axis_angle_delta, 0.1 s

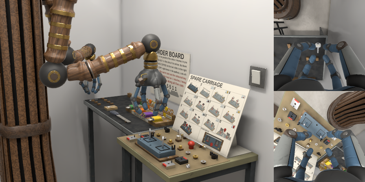R 374 -303 185, 0 0 -100, 10 100 0, 78, tips 0 -49 179, 49 0 179, 0 48 179, -48 0 179. L 447 623 67, 0 0 -100, -71 70 0, 44, tips 0 32 179, 32 0 179, 0 -32 179, -32 0 179. Base. Camera -354 -1538 598, 46 86 -23, 88 -47 0

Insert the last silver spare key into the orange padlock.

right position: 0.0 0.0 0.0; gripper: 7.8; thumb: 0.0 0.0 0.0; index: 0.0 0.0 0.0; middle: 0.0 0.0 0.0; ring: 0.0 0.0 0.0
left position: 0.0 0.0 -1.1; rotation: -0.10 0.11 -0.99 0.5; gripper: 4.4; thumb: 0.0 0.0 0.0; index: 0.0 0.0 0.0; middle: 0.0 0.0 0.0; ring: 0.0 0.0 0.0
base: 0.0 0.0 0.0
